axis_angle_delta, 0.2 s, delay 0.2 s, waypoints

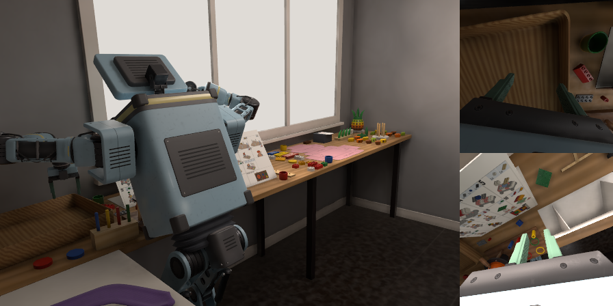R 378 -350 320, 0 0 -100, -26 -97 0, 31. L 482 265 116, 5 -3 -100, -28 -96 1, 87. Base. Camera -1028 706 584, 71 -67 -22, -69 -72 -4

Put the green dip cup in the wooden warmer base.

right position: 0.0 0.0 0.0
left position: 3.9 -9.0 -1.5; rotation: -0.10 -0.23 -0.97 15.7; gripper: 7.6
base: -0.1 0.0 0.0
